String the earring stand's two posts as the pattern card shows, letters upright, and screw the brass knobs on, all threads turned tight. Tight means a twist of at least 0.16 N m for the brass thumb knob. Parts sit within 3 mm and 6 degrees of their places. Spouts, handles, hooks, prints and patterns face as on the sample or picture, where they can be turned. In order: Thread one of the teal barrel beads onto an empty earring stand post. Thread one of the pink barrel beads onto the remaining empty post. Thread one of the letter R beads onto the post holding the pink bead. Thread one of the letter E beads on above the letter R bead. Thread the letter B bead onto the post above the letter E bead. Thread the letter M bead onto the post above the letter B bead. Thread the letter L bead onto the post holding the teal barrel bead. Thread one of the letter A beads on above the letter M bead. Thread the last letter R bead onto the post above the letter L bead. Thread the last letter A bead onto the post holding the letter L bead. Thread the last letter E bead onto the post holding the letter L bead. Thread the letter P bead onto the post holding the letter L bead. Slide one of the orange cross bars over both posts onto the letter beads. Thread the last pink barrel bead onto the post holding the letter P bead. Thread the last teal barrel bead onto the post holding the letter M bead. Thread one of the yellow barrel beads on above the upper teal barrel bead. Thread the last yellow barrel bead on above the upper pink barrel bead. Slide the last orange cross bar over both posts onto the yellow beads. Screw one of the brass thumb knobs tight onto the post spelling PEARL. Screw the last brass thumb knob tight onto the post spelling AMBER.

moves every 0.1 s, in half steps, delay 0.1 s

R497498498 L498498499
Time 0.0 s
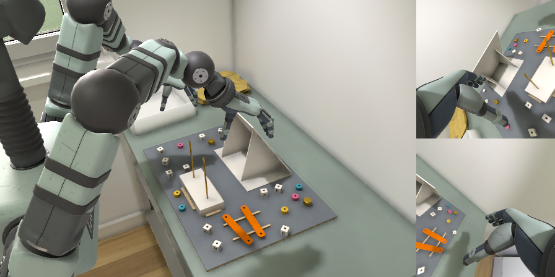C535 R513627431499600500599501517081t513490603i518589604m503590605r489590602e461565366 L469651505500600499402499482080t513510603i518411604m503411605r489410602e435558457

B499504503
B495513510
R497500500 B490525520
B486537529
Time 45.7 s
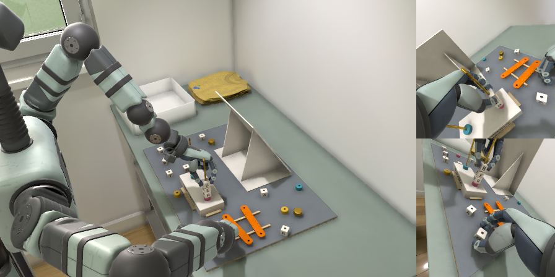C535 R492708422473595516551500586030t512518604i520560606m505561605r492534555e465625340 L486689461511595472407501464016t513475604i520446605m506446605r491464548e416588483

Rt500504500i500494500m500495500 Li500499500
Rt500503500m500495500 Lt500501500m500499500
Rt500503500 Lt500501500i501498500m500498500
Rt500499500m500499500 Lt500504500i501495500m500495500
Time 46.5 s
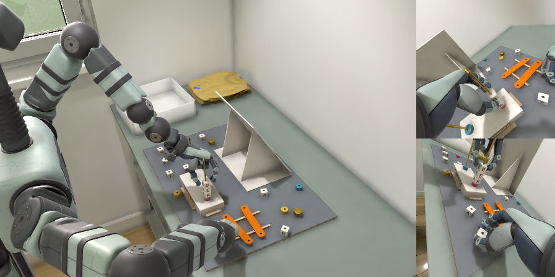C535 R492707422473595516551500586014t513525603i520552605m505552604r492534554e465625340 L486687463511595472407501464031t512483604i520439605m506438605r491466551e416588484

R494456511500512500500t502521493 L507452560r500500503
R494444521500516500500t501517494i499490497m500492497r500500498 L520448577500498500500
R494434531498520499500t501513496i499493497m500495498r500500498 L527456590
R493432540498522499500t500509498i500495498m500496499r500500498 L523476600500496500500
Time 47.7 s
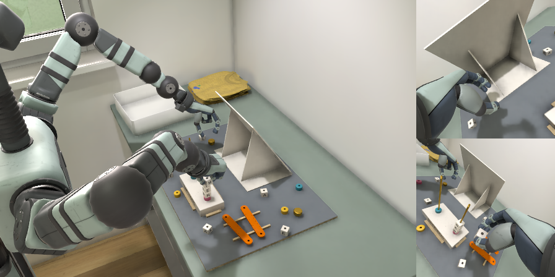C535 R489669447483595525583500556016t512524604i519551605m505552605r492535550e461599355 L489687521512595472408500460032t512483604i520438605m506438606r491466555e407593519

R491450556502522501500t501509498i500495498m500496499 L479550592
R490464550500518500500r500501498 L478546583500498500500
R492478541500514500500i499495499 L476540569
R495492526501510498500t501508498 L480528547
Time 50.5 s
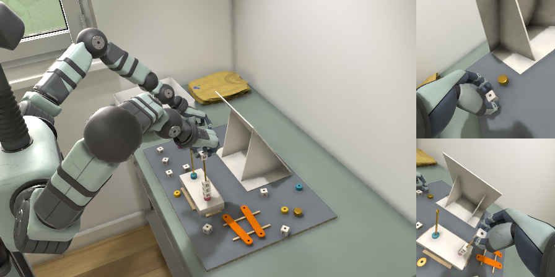C535 R487663461490595529594500534017t513523605i520551606m506553606r492535551e457587378 L482708545512595472409500459032t512483604i520438605m506438606r491466555e406610535

R498528499i500499499
R498544499t501502499r500500502
R498558499m500500499
R498560499
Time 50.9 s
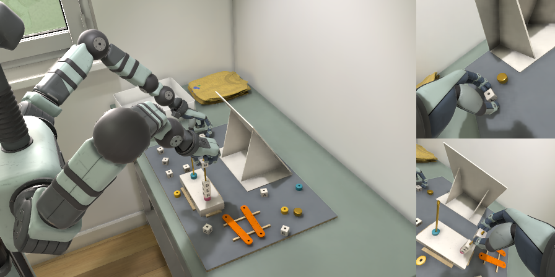C535 R487671462490595529594500534017t513523605i520552605m506553606r492534553e459589380 L481709546512595472409500459032t512483604i520438605m506438606r491466555e407611535

R498554496t500502500
R498540496t500506499i499497499m500498500e525526514
R498524499t501510498i499495499m499496499r500500498
R498512499m499495499
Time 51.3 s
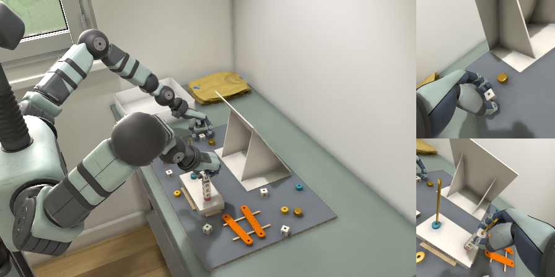C535 R487682461489595528594500534016t513523604i520552605m506553605r492534554e464594384 L482709546512595472409500459032t512483604i520438605m506438606r491466555e407611535

Rt501508498m500496499r500500498
Rt501506499i499496499m500497499r500500498
Rt500504499i499497499m500498499r500500498
Rt500503499m500499499r500501498
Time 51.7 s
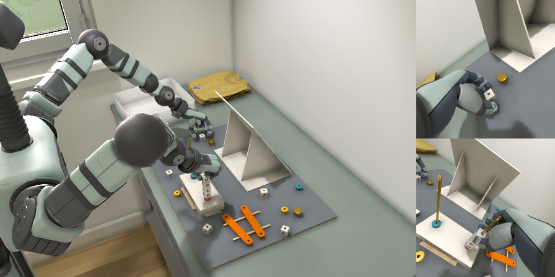C535 R487683462490595529594500534016t513524604i520551606m505552605r492534551e465595384 L482709546512595472409500459032t512483604i520438605m506438606r491466555e407611535

Rt500502500i500499500m500499500r500501500 Lt500496500i500503500m499504500
R498500499t500501500i501500500m500499500r500500501 Lt500495500i500504500m499506500
Rt501500500i500501500m500501500 Lt500495500i500504500
Lt500496500i500504500m500505500
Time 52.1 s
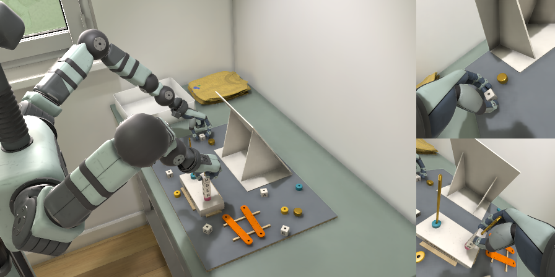C535 R487683462490595529594500534017t512523605i520552606m505553606r492535551e465595384 L482709546512595472409500459025t513480604i520441605m505442606r491466555e407611535

Rt500499500i500501500m500501500 Lt500496500i500504500
Rt500499500i500502500m500502500 Lt500499500i499500500m500501499
Rt500495500i500505500m500505500 Lt501490497i499504499m500506498r500500499
Rt500493500i500509500m500508500r500499502 Lt502478492i499510497m500511495r500500498
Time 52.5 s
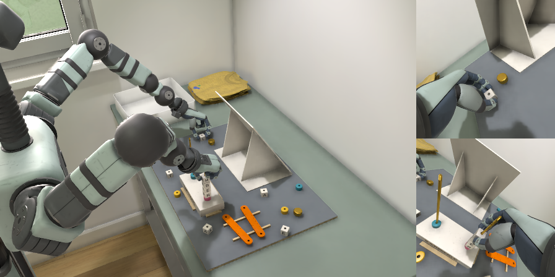C535 R487683462490595529594500534020t513522605i520554606m505555605r492534551e466595385 L482709546512595472409500459018t513476604i520444605m505446605r491466555e407611535

R499500494500498500500t500495500r500499503 L498492496t503470487i498515495m499515493r500500497
R502500487500494500500t500498500r500500503 L499482494t503473488
R505502476500486500500r500500502 L498464486t502475489i498513496r500500498
R510504463500478500500 L494444471t502479491i499512496m501512495r500500498
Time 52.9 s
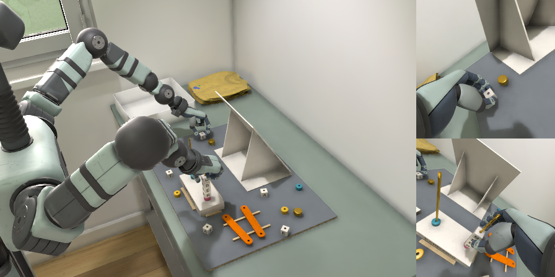C535 R487683460489595528593500537033t513516605i520562606m505562605r492534554e466596383 L482706545513595472409500459013t513473604i519446605m504448605r491466552e407610535

R511512448500470500500r500500501 L493430452t501482493i500510497m501510496r500500498
R507520440502466501500 L492426437t501486495i500508498m501508497r500500498
R498532439502464501500 L491426426t500489497i499506499m500507498r500499498
R490542440500462500500 L492430421t500492498i499504499m500505498r500499498
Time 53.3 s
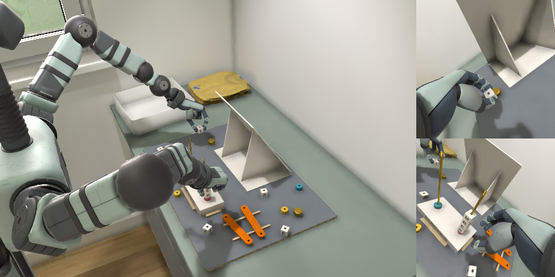C535 R489687449482595525582501557033t513516605i520562606m505562605r492534555e468602366 L480692534513595472409500459014t513473604i520446605m506447605r491466550e402598529

R487548448500464500500 L490432420t500494498i499503499m499504498r500499498
R487550458500468500500 L488434419500502500500t500496499i500501499m499503499
R488544469500474500500 L490436417t500497499r500499500
R492532481500482500500 L490440417t500493498i500503499m500504498
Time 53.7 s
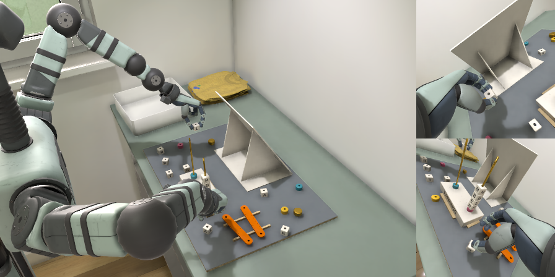C535 R487698438476595520565501576033t513516605i520562606m505562605r492534555e469613352 L479677516512595472409500460016t513475604i520446605m505447605r491465548e397586518

R494518491500490500500 L489442414499502502500t501488497i499505499m500506498
L489444414t501484495i499507498m500508497r500499499
L490448417500502500500t501483494i499507498m500509496
L489460422t501485495i499508498m500509496
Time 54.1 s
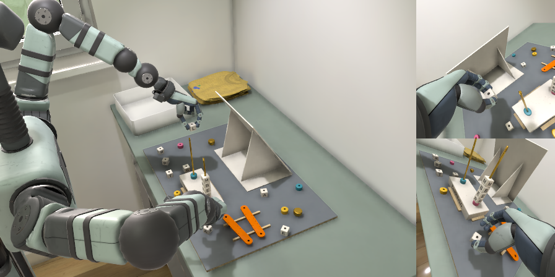C535 R486701437474595518560501580033t513516605i520562606m505562605r492534555e469617350 L477665498511595472408499460014t513474604i519446605m505447605r491464548e392577505

L491478438500502500500t501486496i499507498
L494496458t501488496m499508497
L496504479t500489497i500505499m499507498
Lt500490497i500504499m499506498
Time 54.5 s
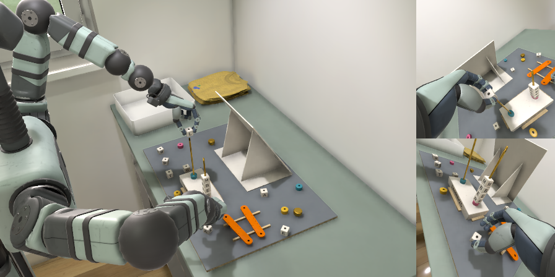C535 R486701436474595518560501580033t513516605i520562606m505562605r492534555e469616350 L476661485511595472408499461014t513474604i519447605m505448605r491464547e389574496

Lt500491498
Lt500493498i500503499m500505498
Lt500494498i500502499m500504498
Lt500495499i500501500m500503499r500501501
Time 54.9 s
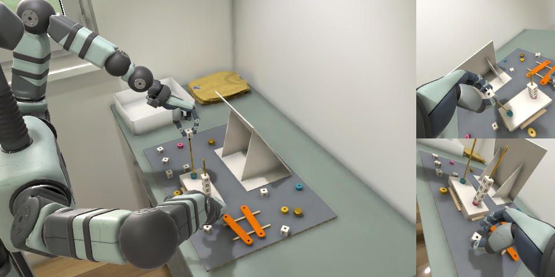C535 R486701437474595518560501580033t513516605i520562606m505562605r492534555e469616350 L476661485511595472408499461015t513475604i520446605m505448605r491464547e389574495

Lt500495499
Lt501491498i499503499m500505498
hold
Lt500492498r500499499
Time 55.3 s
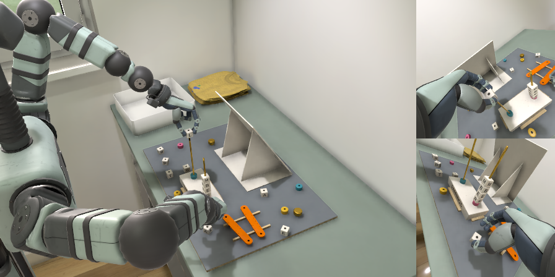C535 R486701437474595518560501580033t513516605i520562606m505562605r492534555e469616350 L476661485511595472408499461015t513475604i520446605m505447605r491465548e389574495

Lt500493498
R498498503
L498500503t500492498
Lt500491498
Li500504499
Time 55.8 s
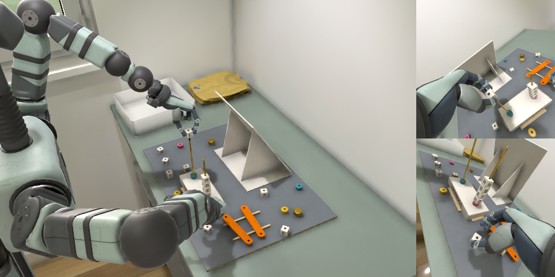C535 R486701437474595518560501580033t513516605i520562606m505562605r492534555e469616350 L476662485511595472408499461015t513475604i520446605m505448605r491464547e389574495

hold
R497500500 Lt500492498i500503500
R497506500 L497502500500506497500t500493498
R499514502 L497506500500510497500t500494499i500502500m500504499
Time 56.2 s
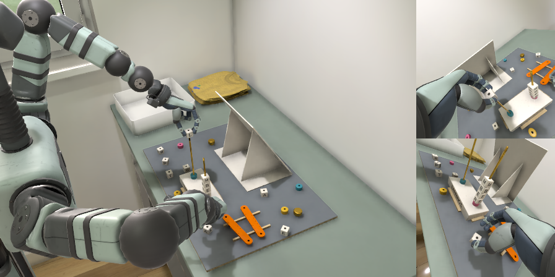C535 R486701437474595518560501580033t513516605i520562606m505562605r492534555e469616350 L476662486511595472408499461015t513475604i520446605m505448605r491464547e389574495

R499522502498498499500 L496508502500508497500t500495499r500501501
R499526502e511520506 L497510500t500497499i500501499m500503499r500501502
R497524500 L497512500r500501503
R498518499 L498516499t500498499i499500500m500502499r500501503
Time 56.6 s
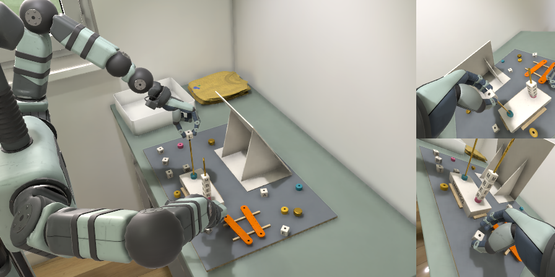C535 R486706437474595517559501581033t513516605i520562606m505562605r492534555e471619352 L476663486511595471406501466016t513476605i520446605m505447605r491464548e390575498

R498508499501500498500 L497530500t500497499r500501503
L497546500t501492499i500502500m500504499
L497564500t501489497i500504499m500506498r500500499
L497576500
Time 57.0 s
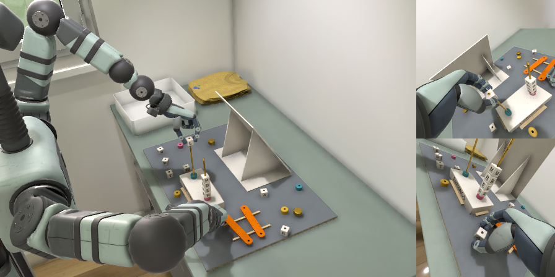C535 R486708437475595518559500581033t513516605i520562606m505562605r492534555e472621352 L476670486511595471406501466016t513475604i520446605m506447605r491466551e395577499

L497582500t500493498m499505498r500500498
L497580500t500495499i499502499m499504498r500499498
L497572500t500496499r500499499
L497562500t500497499i500501500m500503499
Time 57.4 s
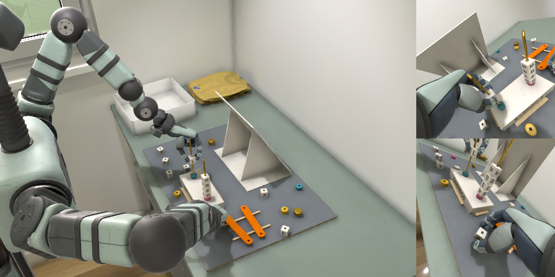C535 R486708437475595518559500581033t513516605i520562606m505562605r492534555e472621352 L476688485511595471406501466015t513475604i520446605m505448605r491465549e407584501

L497542500t500495499r500500501
L497522500t500492498i500503500m500504499
L497508500r500500499
Lt500494498r500500499
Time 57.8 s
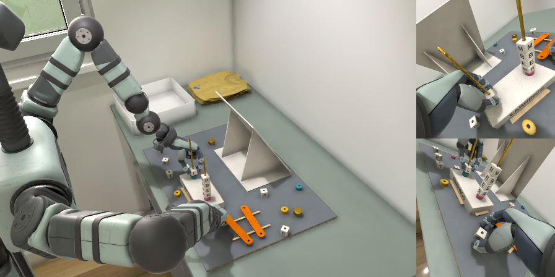C535 R486708437475595518559500581033t513516605i520562606m505562605r492534555e472621352 L476698485511595471406501466016t513475604i520446605m505447605r491465549e415591502

Lt500496499i500502499m500504498
Lt500497499i500501499m500503498r500500501
Rt500503500i500496500m500498500 L497500500t500498500m500502499
Rt500506500i500493500m500494500 Lt500499500i500500501m500501500
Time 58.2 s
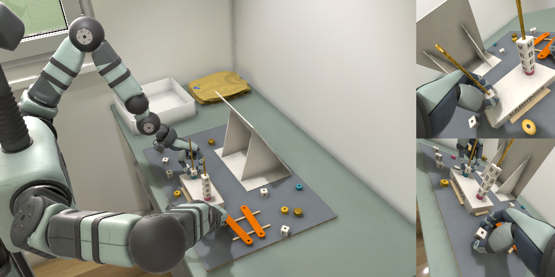C535 R486708437475595518559500581033t513516605i520562606m505562605r492534555e472621352 L476698485512595471406501466016t513476604i520446605m505448605r491465549e415591502

Ri500493500 L497500500t500499500i500500501m500500501r500500499
Rt500505500i500495500m500494500 Lt500500499i500499500m500499500
Rt500501499i500497499m500499499 Lt500501500m500499500
Rt501511497i499493498m500495498r500500499 L497500500i500498500m500499500
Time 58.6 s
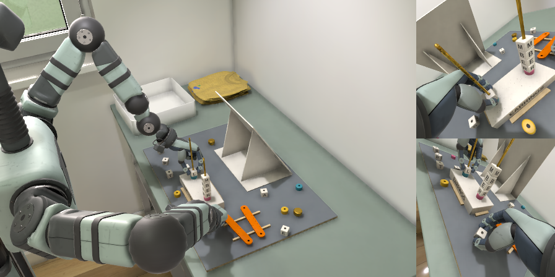C535 R486708437475595518559500581021t513522605i520555606m505556606r492534555e472621352 L476698485511595471406501466017t513476604i520446606m505446606r491465549e415591502

Rt500501500i500499500m500498500r500500501 Lt500503500i500497500m500497500
Ri500499500m499500500 Lt500506500i500493500m500492500r500501502
R497496500t501512497i499493498m499495498r500500499 L498498503t500506500r500501504
R497488500500502500500t502523491i498488495m499490495r500500497 L494498511r500501505
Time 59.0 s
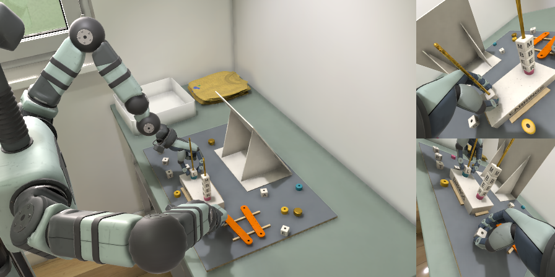C535 R486708437475595518559500581018t513523604i520553606m505554605r492534556e472621352 L476698485511595471406501466024t513479604i520442606m505443606r491465549e415591502

R498474503500506500500i498489496 L487496520500498500500r500501504
R500450507500512500500t502519493m500491497r500500498 L473496540500494500500r500500503
R500426513500518500500t502517494r500500498 L461494558500492500500r500500502
R500410523498522499500t501516495i499490497m500492498r500500498 L450492573500490500500
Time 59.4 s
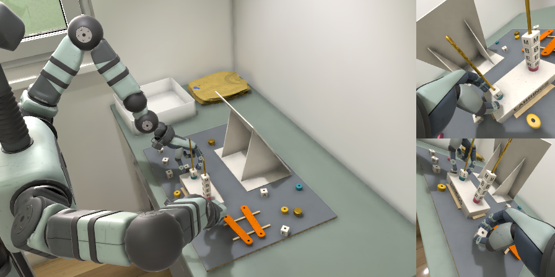C535 R486703437476595519563500578014t513526604i520552605m505553604r492534553e470618351 L473698490512595472407501464033t513483604i520438605m506438606r491466554e413590506

R500402533498526499500t501513496i499492498m500494498r500500498 L444492581500488500500
R501400538500528500500t501510497i499494498m500496498r500500498 L439494584499488502500
R502404541500530500500t500507498i499495499m500497499r500500498 L438496583499488502500
R501406546500530500500t500505499i500496499m500498499r500501498 L439500582500488500500
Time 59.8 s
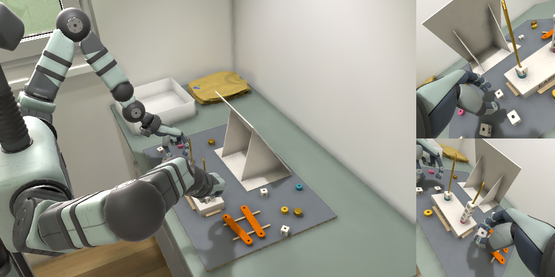C535 R487682444480595523576500564015t513525604i520552605m505553605r492534550e464604355 L461696507514595472410500457033t513483604i520438605m506438606r491466555e401589518

R499410552500530500500t500504499i500497499e473440560 L441506578502488501500
R496426555500526500500e476450565 L448514569502490501500
R495446554502522501500m500499500r500501500 L457520558500494500500
R494474541500514500500t501506498m500498499 L473520540500496500500
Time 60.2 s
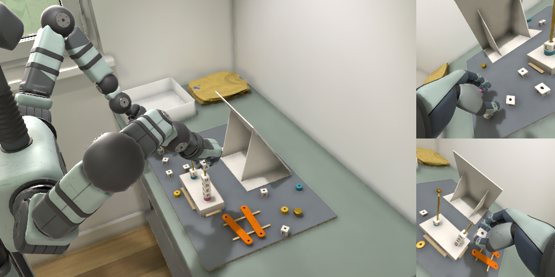C535 R487663455486595527589500546016t513524604i520552605m505553605r492535548e458590368 L449698523516595474414500449033t513483604i520438605m506438606r491466555e387591530

R494498525500508500500t501509498i499495499m500497499 L484516521
R497506510t501510498m500496499r499501499 L492508507
Rt501513497i499493498m500495498
Rt501511497
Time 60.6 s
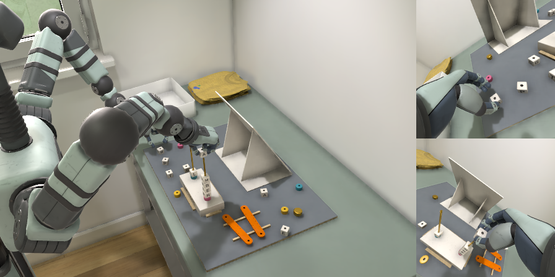C535 R486661462488595528592501539015t513525604i520552605m505553605r492536548e456587376 L445702530516595474415500448033t513483604i520438605m506438606r491466555e383594535

Rt501508498i499495499m500496499r500500499
Rt501505499i499496499m500498500
Rt501504499i499497499m500499500r500499500
Rt500503499i500497499r500499502
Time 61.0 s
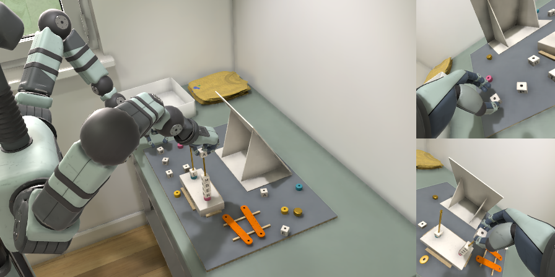C535 R486661462488595528592500540015t513525604i520552606m505553605r491536547e456587376 L445702529516595474415500448033t513483604i520438605m506438606r491466555e383594535

Rt500502499i500498499m500499499r500499503
Rr500499503
Rt501502500i500499500r500499503
R500498497t501506498i499497499m500498499 L500498497
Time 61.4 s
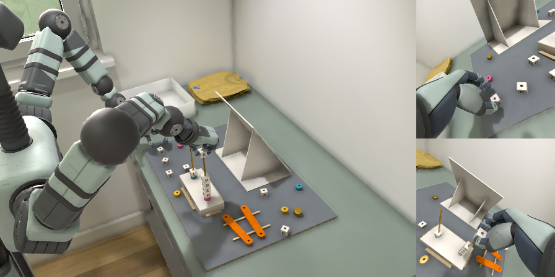C535 R486661462488595528592500540017t513523604i520552605m505553605r491535550e456587376 L445702529516595474415500448033t513483604i520438605m506438606r491466555e383594535

R501498496t501511498i499495499m500496499r500501500 L501498496
Rt501512497i499494498r500501498
Ri499493498m500495498
Rt501510497r500501498 L498498499
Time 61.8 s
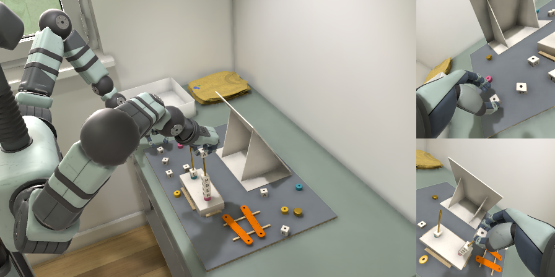C535 R486661462488595528592500540015t513525604i520552606m505553605r491535551e456587376 L445702529516595474415500448033t513483604i520438605m506438606r491466555e384594535

Rt501507499i499495499m499497499r500501498
R498500496498502499500t500505499i500496499m499498500 L498502499
R498502496497506498500t500504499i500497499r500499500 L498508499
R498504499498508496500t500503499m500499500r500499502 L498518499
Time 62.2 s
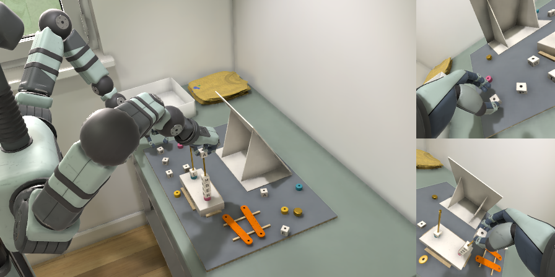C535 R486661461488595528592500539016t513524605i520552606m505553605r491536548e456586376 L445702529516595474415500448033t513483604i520438605m506438606r491466555e384594535

R497504500498510496500i500498499 L498526499
R498504499498508496500t501503500r500499503 L498526499
R498506499t501502500i500499500 L498520499
R498510496r500499502 L498512499
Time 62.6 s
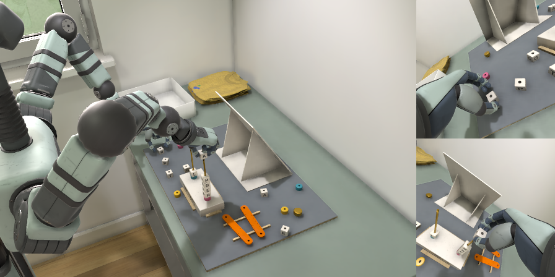C535 R486662462492596527594498533017t513523605i520552605m505553605r491535550e454585380 L445707529516595474415500448033t513483604i520438605m506438606r491466555e386598538

R498514496 L500504497
R500522497m501500500r500500502
R498536499
R498548499
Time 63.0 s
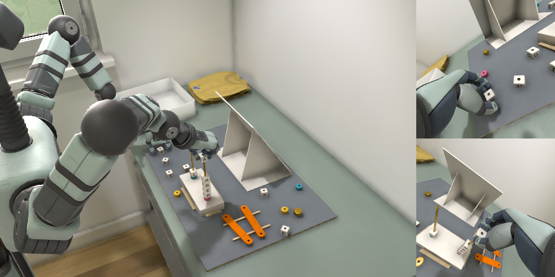C535 R486666461493596526594498533017t513523605i520552606m505553605r491534552e456586381 L445709529516595474415500448033t513483604i520438605m506438606r491466555e387600539

R498554499
R500546497m499499499
R498530496
R497514498
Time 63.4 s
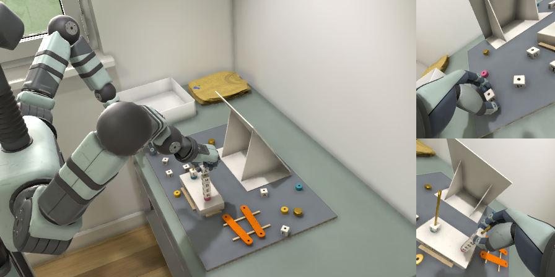C535 R487676462493596526594498533017t513523605i521552606m506553605r491534554e460590385 L445709529516595474415500448033t513483604i520438605m506438606r491466555e387600539

Rt500502499
R498500499
Rr500500501
Rt500503499i499497499
